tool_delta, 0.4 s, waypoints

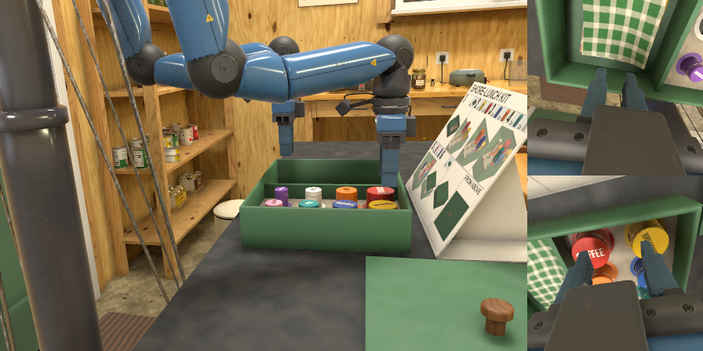R 230 241 825, 0 100 1, -20 1 -98, 60. L 45 227 1040, 0 100 0, -19 0 -98, 22. Base. Camera 357, -1 27 96, 100 5 0

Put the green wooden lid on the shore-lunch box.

R545649503499500500500 L483447488500500500500 B500500500
